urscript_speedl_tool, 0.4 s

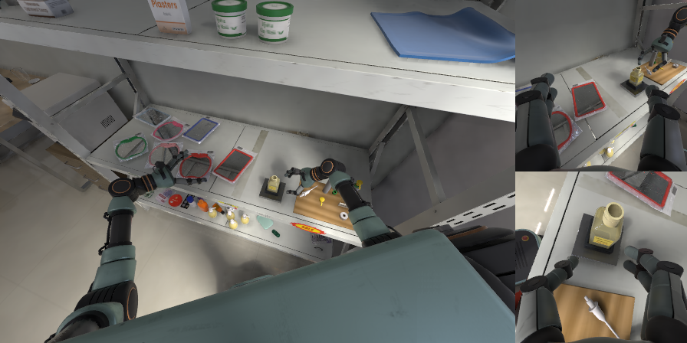R 151 718 449, -58 79 21, 5 -23 97, 66, tips 0 -42 145, 12 41 147, -12 41 147. L -256 552 424, 74 25 63, 61 14 -78, 126, tips 0 75 145, 12 -74 147, -12 -74 147. Base. Camera 833, 0 81 59, 100 0 0

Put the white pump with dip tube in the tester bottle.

speedl(in_tool([-0.077, -0.027, -0.051, 0.35, -0.65, -1.16]), a=5) # right
rq_move(121) # right
set_thumb([0.000, 0.000, 0.000]) # right
set_index([0.000, 0.000, 0.000]) # right
set_middle([0.000, 0.000, 0.000]) # right
speedl(in_tool([0.000, -0.001, 0.000, 0.00, 0.00, 0.00]), a=5) # left
rq_move(0) # left
set_thumb([0.000, 0.000, 0.000]) # left
set_index([0.000, 0.000, 0.000]) # left
set_middle([0.000, 0.000, 0.000]) # left
set_base([0.000, 0.000, 0.000])
